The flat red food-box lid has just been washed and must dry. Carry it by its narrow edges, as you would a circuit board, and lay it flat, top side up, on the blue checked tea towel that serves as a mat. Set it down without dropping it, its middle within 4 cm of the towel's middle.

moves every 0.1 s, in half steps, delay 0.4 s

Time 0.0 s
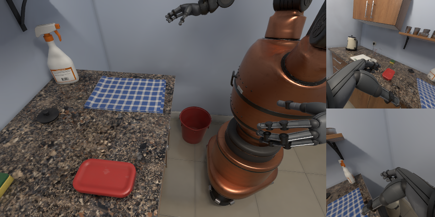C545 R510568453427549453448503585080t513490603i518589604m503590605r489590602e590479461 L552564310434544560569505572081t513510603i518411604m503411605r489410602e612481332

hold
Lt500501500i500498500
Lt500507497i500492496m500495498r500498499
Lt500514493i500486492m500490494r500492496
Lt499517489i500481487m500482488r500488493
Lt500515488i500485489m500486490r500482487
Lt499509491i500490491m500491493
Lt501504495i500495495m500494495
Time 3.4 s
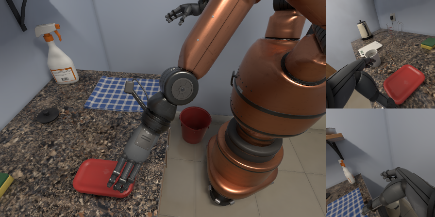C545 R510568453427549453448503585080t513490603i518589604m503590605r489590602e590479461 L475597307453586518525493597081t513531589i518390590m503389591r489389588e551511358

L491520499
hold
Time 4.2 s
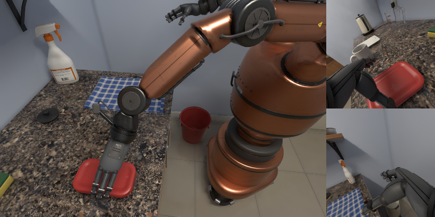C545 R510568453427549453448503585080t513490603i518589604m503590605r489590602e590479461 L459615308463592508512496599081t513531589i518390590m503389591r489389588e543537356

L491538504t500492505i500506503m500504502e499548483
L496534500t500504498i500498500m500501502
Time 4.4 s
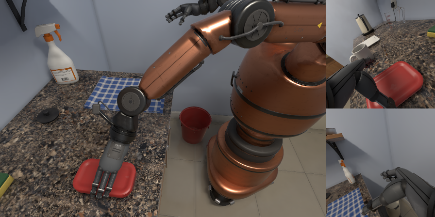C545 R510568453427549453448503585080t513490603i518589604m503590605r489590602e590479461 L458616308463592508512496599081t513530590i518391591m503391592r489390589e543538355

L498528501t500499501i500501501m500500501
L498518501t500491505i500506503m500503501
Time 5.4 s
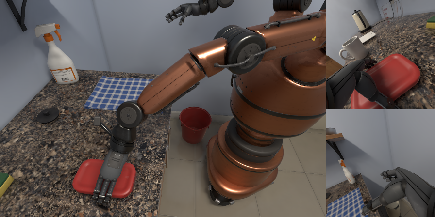C545 R510568453427549453448503585080t513490603i518589604m503590605r489590602e590479461 L456627308463592508512496599081t512527593i518395593m503393594r489393591e543552353

Lt500501499i500504502m500504502r500503502
Lt500501500i500503503m500504504r500503502
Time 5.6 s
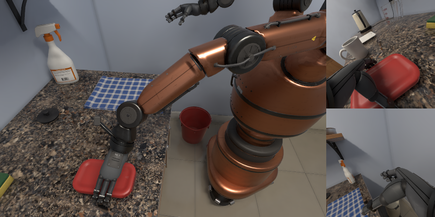C545 R510568453427549453448503585080t513490603i518589604m503590605r489590602e590479461 L456627308463592508512496599081t512526593i518396595m503396596r489395593e543552353

Lt500499501i500504503m500504503
Lt500497502i500503502m500502502
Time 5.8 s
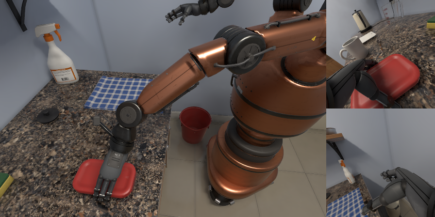C545 R510568453427549453448503585080t513490603i518589604m503590605r489590602e590479461 L456627308463592508511496599081t512521597i518400598m503400599r489401597e543552353

Lm500502500
Lt500495502i500505502m500503501
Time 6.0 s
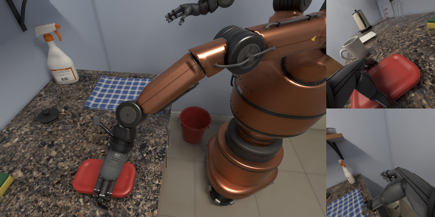C545 R510568453427549453448503585080t513490603i518589604m503590605r489590602e590479461 L456627308463592507511496599081t512521597i518401598m503400599r489402598e543552353

Lt500492503i500506502m500504501r500506503
hold
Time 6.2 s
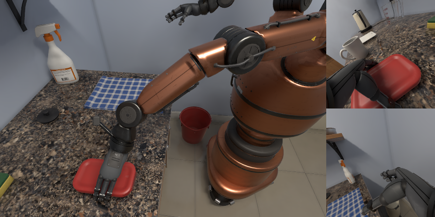C545 R510568453427549453448503585080t513490603i518589604m503590605r489590602e590479461 L456627308463592507511496599081t512521598i518402599m503402601r490403598e543552353

Lt500493502i500505502m500503501
Lr500501500
Lt500495502i500503502r500501500
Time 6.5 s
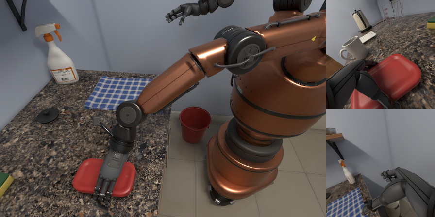C545 R510568453427549453448503585080t513490603i518589604m503590605r489590602e590479461 L456627308463592507511496599081t512518599i518405601m503405602r490403599e543552353

hold
Lt499495501i500506502
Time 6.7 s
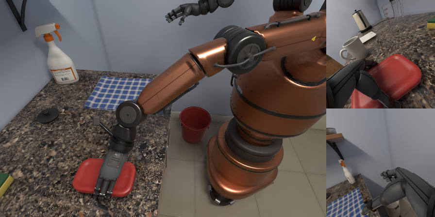C545 R510568453427549453448503585080t513490603i518589604m503590605r489590602e590479461 L456627308463592507511496599081t513517600i518407601m503407602r490406600e543552353

Lr500501500
hold
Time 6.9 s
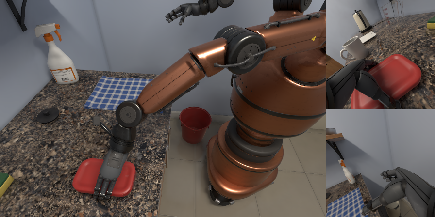C545 R510568453427549453448503585080t513490603i518589604m503590605r489590602e590479461 L456627308463592507511496599081t513515600i518406601m503407603r490406600e543552353

Lt498496501
Lm500502501
hold
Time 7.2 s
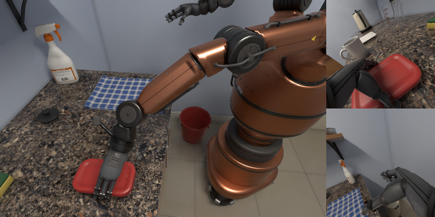C545 R510568453427549453448503585080t513490603i518589604m503590605r489590602e590479461 L456627308463592507511496599081t513515600i518405601m503407603r490405600e543552353

Lr501500500
L503498501
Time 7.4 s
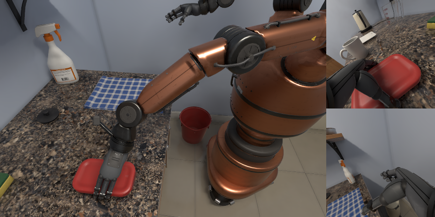C545 R510568453427549453448503585080t513490603i518589604m503590605r489590602e590479461 L456627308463592507511496599081t513514601i518406601m503407603r490405599e543552353

L503492501
L504482505
L506472510
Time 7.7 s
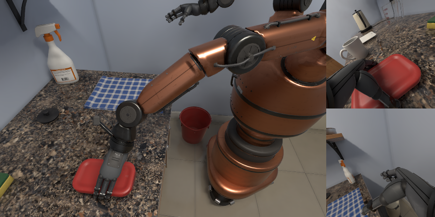C545 R510568453427549453448503585080t513490603i518589604m503590605r489590602e590479461 L456627308463592507511496599081t513514601i518406601m503407603r490405599e543552353

L509462527
L508458546500502500500
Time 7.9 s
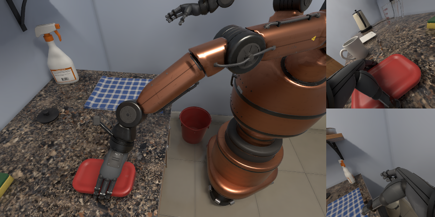C545 R510568453427549453448503585080t513490603i518589604m503590605r489590602e590479461 L456627308463592507511496599081t513514601i518406601m503407603r490405599e543551353

L508460568500506500500t499497501m501503500r499501501
L507466586500508500500
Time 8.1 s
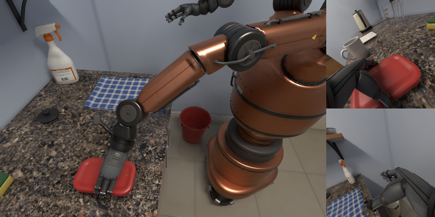C545 R510568453427549453448503585080t513490603i518589604m503590605r489590602e590479461 L456626309463592508511496599081t512514601i518406601m503407603r490405599e543549353

L505472597500508500500e501450571
L505476602500508500500i499505502m500502501r500503501
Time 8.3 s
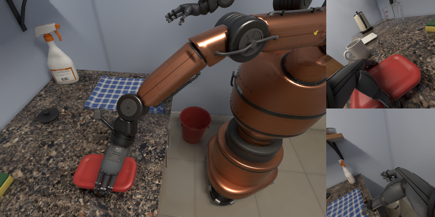C545 R510568453427549453448503585080t513490603i518589604m503590605r489590602e590479461 L457622311463592508511496599081t512514601i518406601m503407603r490405599e543543355

L504482604500508500500
L501486603500508500500
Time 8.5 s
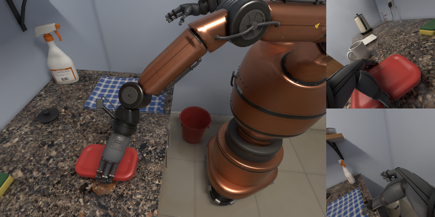C545 R510568453427549453448503585080t513490603i518589604m503590605r489590602e590479461 L458618318463592508513496599081t512514601i518406601m503407603r490404599e543536360

L501490603499508498500
L502494605499508498500
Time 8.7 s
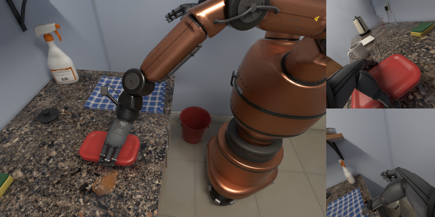C545 R510568453427549453448503585080t513490603i518589604m503590605r489590602e590479461 L458615328463592510516496599081t512515601i518406601m504407603r490404599e543530367

L501498608500510500500e509496563
L500500606500510500500
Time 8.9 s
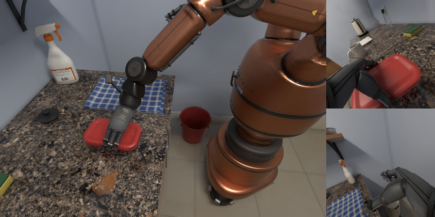C545 R510568453427549453448503585080t513490603i518589604m503590605r489590602e590479461 L458613340463592511519496598081t512515601i518406601m504407603r490405599e543526375

L500502606500508500500
L499506604500508500500
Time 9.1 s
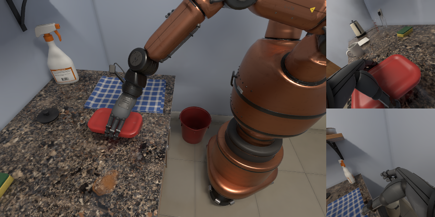C545 R510568453427549453448503585080t513490603i518589604m503590605r489590602e590479461 L458612351463592511522497598081t512515601i517406601m503407603r490406599e544524380

L499510604500508500500
L499514602500508500500e507528549
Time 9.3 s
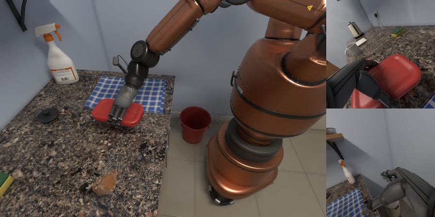C545 R510568453427549453448503585080t513490603i518589604m503590605r489590602e590479461 L458611362464592513525497597081t512515601i517406601m503407603r490406599e545524387

L500520600500508500500
L499526591500508500500
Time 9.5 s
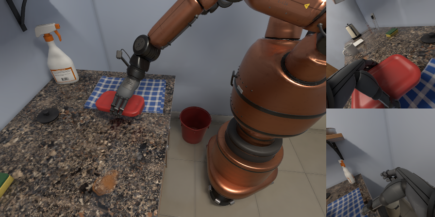C545 R510568453427549453448503585080t513490603i518589604m503590605r489590602e590479461 L458612374464592514528497596081t512515601i517406601m503407603r490406599e546524393

L499530572
L499532555501504502500
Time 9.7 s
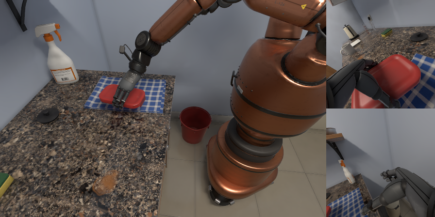C545 R510568453427549453448503585080t513490603i518589604m503590605r489590602e590479461 L458613385465592515531497595081t512515601i517406601m503407603r490406599e546526398

L500530532
L501526517
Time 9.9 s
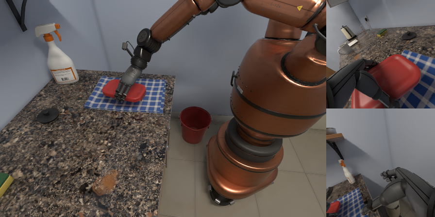C545 R510568453427549453448503585080t513490603i518589604m503590605r489590602e590479461 L458615396465593516534497594081t512515601i517406601m503407603r490406599e547530403

hold
L500504500
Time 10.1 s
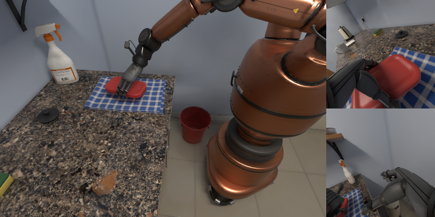C545 R510568453427549453448503585080t513490603i518589604m503590605r489590602e590479461 L458618404466593516536497593081t512515601i517406601m503407603r490406599e547535406

hold
hold
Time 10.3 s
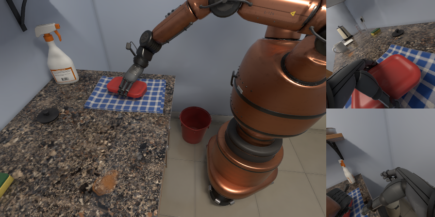C545 R510568453427549453448503585080t513490603i518589604m503590605r489590602e590479461 L457621408465592517537497593081t512515601i517406601m503407603r490406599e547539407

hold
L500502500
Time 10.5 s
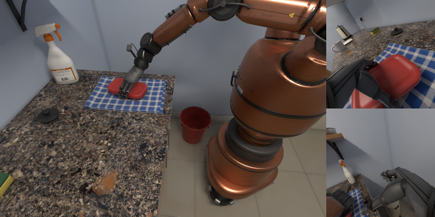C545 R510568453427549453448503585080t513490603i518589604m503590605r489590602e590479461 L457624409465592517537497593081t512515601i517406601m503407603r490406599e547541408

L500504500
L500506500
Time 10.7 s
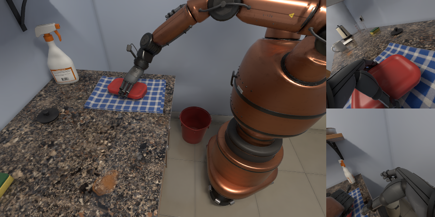C545 R510568453427549453448503585080t513490603i518589604m503590605r489590602e590479461 L457624409465592517537497593081t512515601i517406601m503407603r490406599e547540408

L500506500
L502508499
L502508499
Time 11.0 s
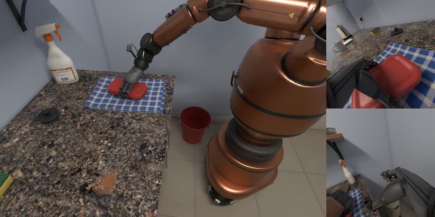C545 R510568453427549453448503585080t513490603i518589604m503590605r489590602e590479461 L457624409465592517537497593081t512515601i517406601m503407603r490406599e547541408

L500506500
L500506500
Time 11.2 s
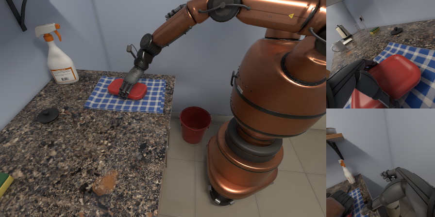C545 R510568453427549453448503585080t513490603i518589604m503590605r489590602e590479461 L457624409465592517537497593081t512515601i517406601m503407603r490406599e547541408

L502508499
L500498500
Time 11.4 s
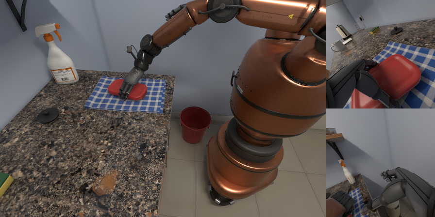C545 R510568453427549453448503585080t513490603i518589604m503590605r489590602e590479461 L457626409465592517537497593081t512515601i517406601m503407603r490406599e547542408

L500498500t500492502i500507503m500503501r500501500
hold
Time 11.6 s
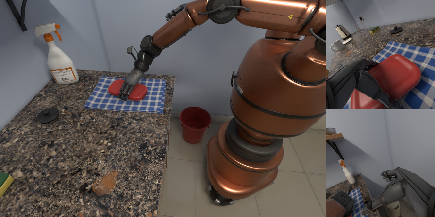C545 R510568453427549453448503585080t513490603i518589604m503590605r489590602e590479461 L457626409465592517537497593081t512515601i517406601m503407603r490406599e547543407

hold
Lr500499500
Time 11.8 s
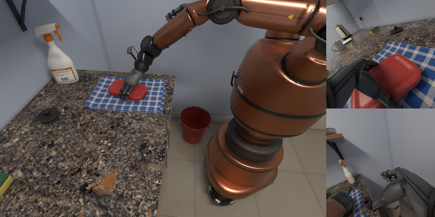C545 R510568453427549453448503585080t513490603i518589604m503590605r489590602e590479461 L457626409465592517537497593081t513515601i518406601m503407603r490406599e547543408

hold
Lt499495501i500506502m500503500
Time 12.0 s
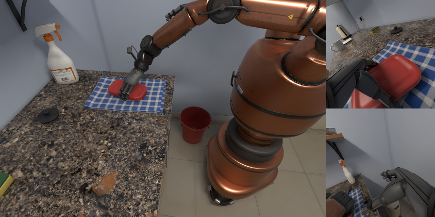C545 R510568453427549453448503585080t513490603i518589604m503590605r489590602e590479461 L457626409465592517537497593081t513514601i518406601m503407603r490406599e547543407

Lt500498500i500502501m500501500r500501500
Lt500501499i500499499m500499499r500500499
